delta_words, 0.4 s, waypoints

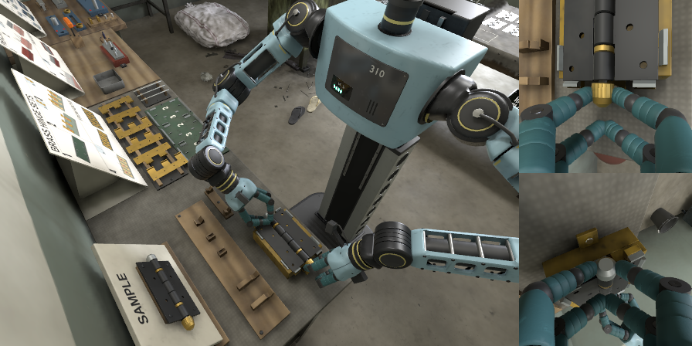R 25 685 388, 68 68 -29, 70 -46 55, 15, tips 18 -15 129, 19 16 130, -19 5 126, -19 -5 126. L 144 703 249, -50 86 8, 73 37 58, 13, tips 19 12 129, 19 -18 132, -19 -6 128, -19 4 128. Base. Camera 1565, 1 79 62, 100 -1 0

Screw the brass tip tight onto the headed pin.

R right 1 down 1 tipaway 1 tipright 1 close 14t501520491i499464478m500480487r500521487 L left 1 up 2 tipnear 9 tipleft 13 close 13t499480490i500538476m500526482r500474481 B500500500
